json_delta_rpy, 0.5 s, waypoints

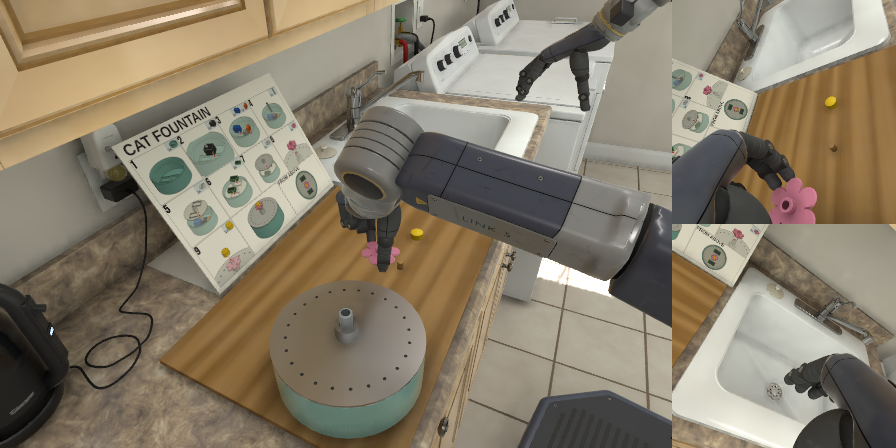R 404 -48 1145, 0 0 -100, 100 0 0, 96, tips 15 -12 123, 21 106 124, 4 106 125, -13 107 122, -28 104 102. L 468 433 1064, 2 -2 -100, -68 74 -2, 45, tips 15 -17 124, 24 -77 126, 6 -77 125, -10 -42 57, -22 -41 52. Base. Camera 197 817 1441, 55 -60 -58, -77 -64 -6

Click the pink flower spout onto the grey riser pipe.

{"right": {"position": {"x": -0.1, "y": 0.0, "z": 0.2}}, "left": {"position": {"x": -20.2, "y": 99.0, "z": 26.8}, "rotation": {"roll": -0.1, "pitch": 0.0, "yaw": 0.5}, "grip": 0.31, "thumb": {"thumb_x": 0.7, "thumb_y": -6.8, "thumb_z": -0.7}, "index": {"index_x": -0.3, "index_y": 3.6, "index_z": -0.3}, "middle": {"middle_x": -0.1, "middle_y": 2.8, "middle_z": -0.8}, "ring": {"ring_x": 0.7, "ring_y": 0.6, "ring_z": 0.5}, "little": {"little_x": 0.8, "little_y": 0.8, "little_z": 0.5}}, "base": {"forward": -0.1, "left": 0.0, "turn_left": 0.0}}
